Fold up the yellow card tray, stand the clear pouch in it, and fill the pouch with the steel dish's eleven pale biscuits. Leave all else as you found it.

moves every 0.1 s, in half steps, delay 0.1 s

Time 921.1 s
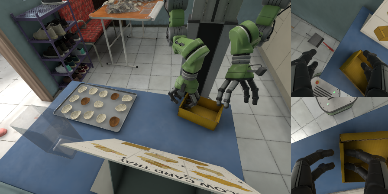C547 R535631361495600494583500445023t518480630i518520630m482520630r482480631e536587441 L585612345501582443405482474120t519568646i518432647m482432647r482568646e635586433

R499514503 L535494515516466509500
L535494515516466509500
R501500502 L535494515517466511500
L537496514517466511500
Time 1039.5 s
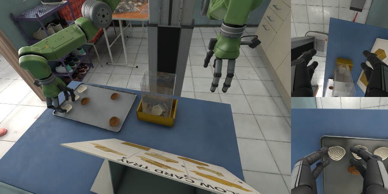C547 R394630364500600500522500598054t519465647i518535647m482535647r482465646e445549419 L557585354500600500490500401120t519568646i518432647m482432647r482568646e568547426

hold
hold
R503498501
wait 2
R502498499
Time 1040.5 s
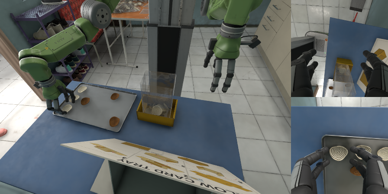C547 R394631362500600500522500598054t519465647i518535647m482535647r482465646e444548417 L557585353500600500490500401120t519568646i518432647m482432647r482568646e568547426

R503498501
hold
R501500502t500503500i500497500m500497500r500502500
R501510502t500505500i500495500m500495500r500505500
R501520502i500495500m500495500
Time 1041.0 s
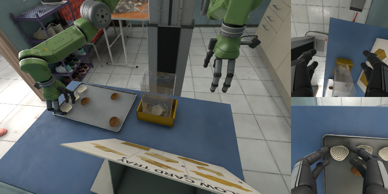C547 R394632362500600500522500598053t519465647i518535647m482535647r482465646e444548417 L557585354500600500490500401120t519568646i518432647m482432647r482568646e568547426

Rt500505500i500495500m500495500r500505500
R500504500t500505500i500495500m500495500r500505500
Rt500505500i500495500m500495500r500505500
Rt500505500i500495500m500495500r500505500
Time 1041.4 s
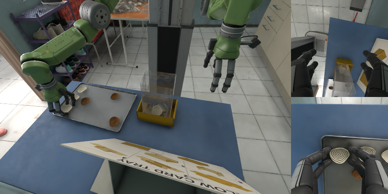C547 R394634362500600500522500598042t519471647i518529647m482530647r482470646e444549416 L557585353500600500490500401120t519568646i518432647m482432647r482568646e568547426

Rt500505500i500498500m500495500r500505500
Rt500501500m500499500r500501500
Rt500502499i500495499m500496499r500503499
hold
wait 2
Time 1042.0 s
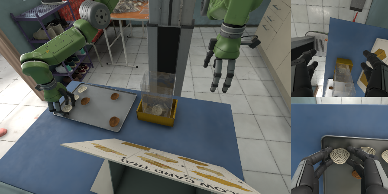C547 R394634362500600500522500598036t519475646i518527647m482526647r482474646e444549416 L557585353500600500490500401120t519568646i518432647m482432647r482568646e568547426

Ri500496499
R503498501
R503486501
R505468502
R519436501500506500500
R538412500500516500500
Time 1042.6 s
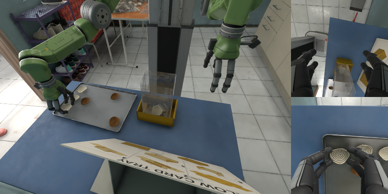C547 R395630362500600500522500597036t519475646i518527647m482526647r482474646e445549417 L557585353500600500490500401120t519568646i518432647m482432647r482568646e568547426

R571408497500530500500
R599420495502542499500
R613430495502548499500
R616434493501550497500
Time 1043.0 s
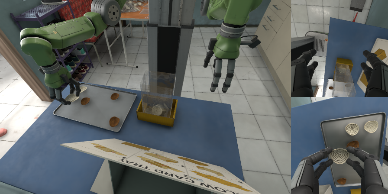C547 R407614361499600500540501591036t519475646i518527647m482526647r482474646e454548423 L557585354500600500490500401120t519568646i518432647m482432647r482568646e568547426

R616436493501550497500
R614434494501550497500
R615432496501548497500
R615434496501548497500
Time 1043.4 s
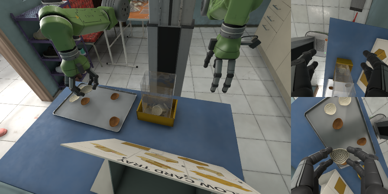C547 R434598359499600499573501568035t519475646i518527647m482526647r482474646e464548429 L557585353500600500490500401120t519568646i518432647m482432647r482568646e568547426

R616434493501550497500
R616434493501550497500
R619438494501550497500
R621446493501550497500
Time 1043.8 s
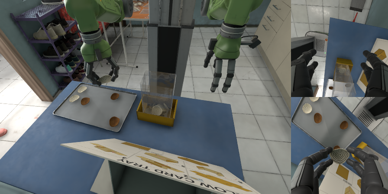C547 R458585358499600499592501539035t519475646i518527647m482526647r482474646e469545431 L557585353500600500490500401120t519568646i518432647m482432647r482568646e568547426

R617462495501548497500
R614476494501544497500
R610490494501542497500
R610496494501542497500
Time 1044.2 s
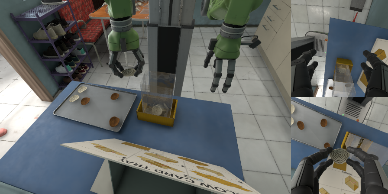C547 R479578357499600500599501510035t519475646i518527647m482526647r482474646e474543429 L557585353500600500490500401120t519568646i518432647m482432647r482568646e568547426

R608502495501544497500
R602512496499542498500
R573548498499530498500
R538582500
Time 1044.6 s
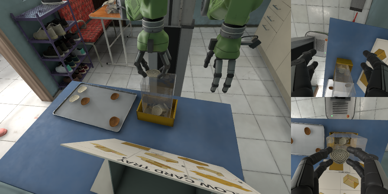C547 R504580355499600500597501477035t519475646i518527647m482526647r482474646e480544423 L557585353500600500490500401120t519568646i518432647m482432647r482568646e568547426

R514602501
R504604503
R499594503
R499578503
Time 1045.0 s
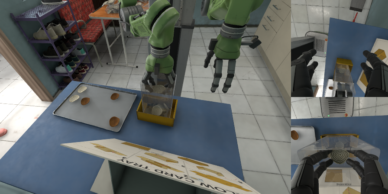C547 R507601355499600501597501474035t519475646i518527647m482526647r482474646e481557424 L557585353500600500490500401120t519568646i518432647m482432647r482568646e568547426

R499546503
Re494472514
hold
R499500503499502498500
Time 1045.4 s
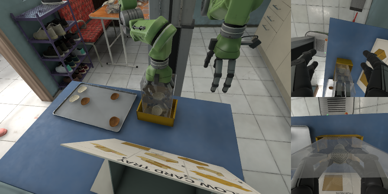C547 R507609355500600500597500474035t519475646i518527647m482526647r482474646e480560426 L557585353500600500490500401120t519568646i518432647m482432647r482568646e568547426

hold
hold
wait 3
R496498502
hold
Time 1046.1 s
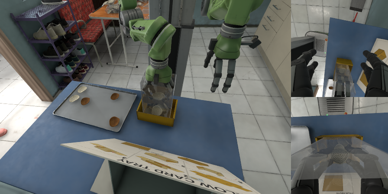C547 R507609355500600500596500473035t519475646i518527647m482526647r482474646e480561426 L557585353500600500490500401120t519568646i518432647m482432647r482568646e568547426

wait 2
Rt500501499i500497499m500498499r500502499
Rt500496500i500502500m500503500r500497500
Rt500491500i500507500m500508500r500492500
Rt500490500i500509500m500509500r500491500
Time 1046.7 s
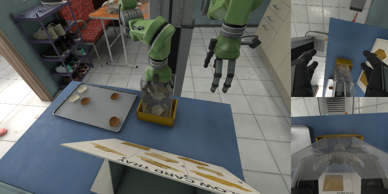C547 R506609355500600500596500473037t519474646i518527646m482526646r482473646e480561426 L557585353500600500490500401120t519568646i518432647m482432647r482568646e568547426

Rm500507500
hold
hold
hold
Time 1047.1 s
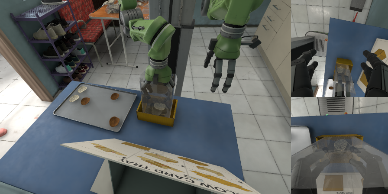C547 R506609355500600500596500473054t519464646i518535646m482535646r482465646e480561426 L557585353500600500490500401120t519568646i518432647m482432647r482568646e568547426

hold
hold
Rt500505500i500495500m500495500r500505500
Rt500511500i500489500m500489500r500511500
R501496502t500511500i500488500m500488500r500512500
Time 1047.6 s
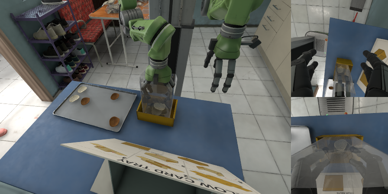C547 R506609355500600500596500473050t519467646i518533646m482533647r482467646e480561426 L557585353500600500490500401120t519568646i518432647m482432647r482568646e568547426

R501494502t500501500i500498500m500498500r500501500
R499490503t500511497i500483495m500483495r500517495
R499478503t500523492i500468487m500468487r500532487
R499438503t500529488i500461480m500461480r500539481
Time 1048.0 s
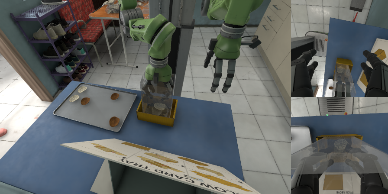C547 R506607355500600500596500473023t519479645i518518644m482518644r482481644e480560426 L557585353500600500490500401120t519568646i518432647m482432647r482568646e568547426

R499400503t500520492i500475487m500474487r500525488
R498388501t500487506i500519509m500517507r500484507
R496416502i500520509m500517507
R496458502
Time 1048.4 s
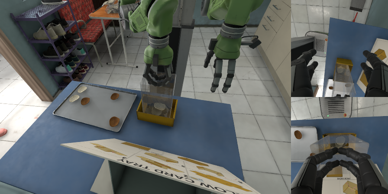C547 R506588355501600499596499473005t519487644i518508642m482510643r482490643e481555423 L557585353500600500490500401120t519568646i518432647m482432647r482568646e568547426

hold
hold
R499480503
R491460505501496502500
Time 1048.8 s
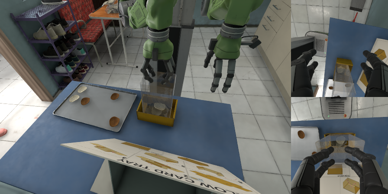C547 R506585355500600500596500473027t519479647i518521647m482521646r482479646e481551422 L557585353500600500490500401120t519568646i518432647m482432647r482568646e568547426

R456458514501478502500
R417470523500458500500
R391484528500444500500
R379496528500440500500
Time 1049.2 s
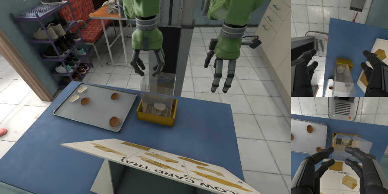C547 R495578358500600500600500493027t519479647i518521647m482521646r482479646e478544426 L557585353500600500490500401120t519568646i518432647m482432647r482568646e568547426

R377508529501440502500
R379518528501440502500
R383534527501442502500
R386550528499446503500
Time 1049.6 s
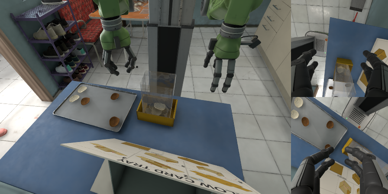C547 R469580363501600500593499536027t519479647i518521647m482521646r482479646e472541435 L557585353500600500490500401120t519568646i518432647m482432647r482568646e568547426

R389560529499450503500
R388562527499450503500
R390564526499450503500
R398560524499454503500
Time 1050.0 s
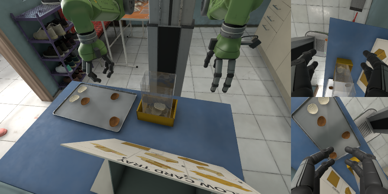C547 R446592369501600500574499567027t519479647i518521647m482521646r482479646e470544440 L557585353500600500490500401120t519568646i518432647m482432647r482568646e568547426

R435538518499470503500
R475514509
hold
hold
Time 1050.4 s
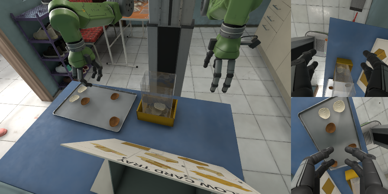C547 R434599371500600500561500579027t519479647i518521647m482521646r482479646e468546440 L557585353500600500490500401120t519568646i518432647m482432647r482568646e568547426

hold
hold
R455526510500480500500t499494500i500506500m500506500r500494500
R411550520500460500500t499489500i500511500m500511500r500489500
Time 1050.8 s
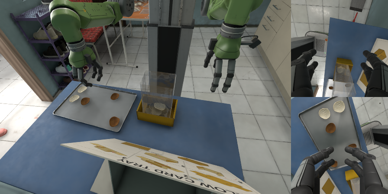C547 R434599371500600500560500580027t519478647i518522647m482522646r482479646e468546440 L557585353500600500490500401120t519568646i518432647m482432647r482568646e568547426

R391562526500452500500t500486500i500514500m500514500r500486500
R390564526500450500500t500491500
R394566526498448501500
R400570525499452503500
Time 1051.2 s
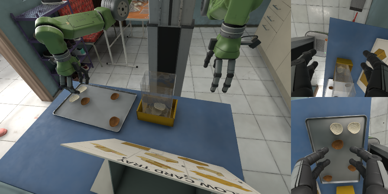C547 R414611376501600501533499594053t518465647i518534647m482534646r482466646e462548435 L557585353500600500490500401120t519568646i518432647m482432647r482568646e568547426

R431572518499468503500
R464570510497486504500
R487550505497496504500
R496526502
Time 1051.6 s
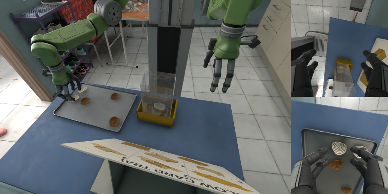C547 R399628379501600500510500600056t518464647i518536647m482536646r482464646e454550431 L557585353500600500490500401120t519568646i518432647m482432647r482568646e568547426

hold
R503502501
hold
hold
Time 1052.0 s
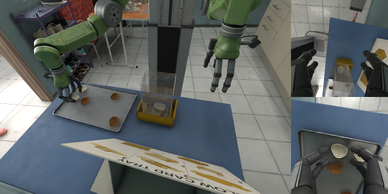C547 R399630379500600500510500600056t518464647i518536647m482536646r482464646e454551431 L557585353500600500490500401120t519568646i518432647m482432647r482568646e568547426

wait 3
R503498501
hold
hold
R501498502
hold
R499508503500508500500t500505500i500495500m500495500r500505500
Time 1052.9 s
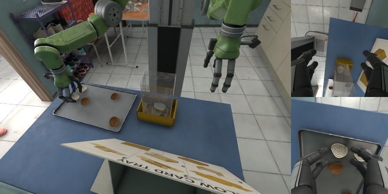C547 R399630379500600500510500600056t518464647i518536647m482536646r482464646e454552431 L557585353500600500490500401120t519568646i518432647m482432647r482568646e568547426

R496526502500522500500
R496528500500526500500t500505500i500495500m500495500
R498516501t500506500i500495500m500495500r500504500
Rt500505500i500495500m500495500r500504500
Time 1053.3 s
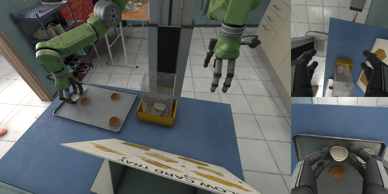C547 R398634379500600500522500598047t518469647i518532647m482532646r482468646e453553430 L557585353500600500490500401120t519568646i518432647m482432647r482568646e568547426

Rt500506500i500495500m500495500r500504500
Rt500506500i500495500m500495500r500504500
Rt500503500i500495500m500499500r500504500
Rt500500499i500499500m500501500r500504500
